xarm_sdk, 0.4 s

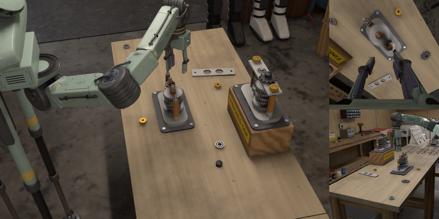R 695 46 189, 0 0 -100, -73 68 0, 47. Base. Camera 459 -1108 1054, 11 73 -68, 98 -19 -4
arm.set_servo_cartesian([694.8, 45.6, 189.3, 179.8, 0.0, -133.2])
arm.set_gripper_position(336)
base.move(0.0, 0.0, 0.0)

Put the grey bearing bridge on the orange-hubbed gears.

arm.set_servo_cartesian([753.7, 118.6, 171.7, 180.2, 0.2, -151.0])
arm.set_gripper_position(442)
base.move(0.1, -0.1, 0.0)
